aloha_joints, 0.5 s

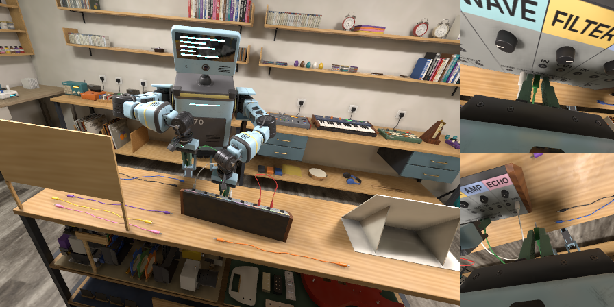R joints 116 23 -95 89 108 -89 -94, 475 -73 211, -16 7 -99, -35 -94 -1, 11. L joints 105 14 -103 66 100 -86 -151, 540 101 84, -18 6 -98, -37 -93 1, 19. Torso joints 474. Base. Camera 1325 -6 719, -87 13 -47, 10 99 8
[1.838, 0.248, -1.799, 1.153, 1.741, -1.498, -2.635, 0.17, 2.025, 0.401, -1.661, 1.550, 1.883, -1.549, -1.646, 0.10, 0.474, 0.000, 0.000, 0.000]

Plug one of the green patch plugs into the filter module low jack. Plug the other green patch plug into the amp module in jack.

[1.898, 0.282, -1.794, 1.229, 1.772, -1.522, -2.598, 0.17, 2.025, 0.401, -1.660, 1.553, 1.884, -1.549, -1.645, 0.00, 0.475, 0.000, 0.000, 0.000]
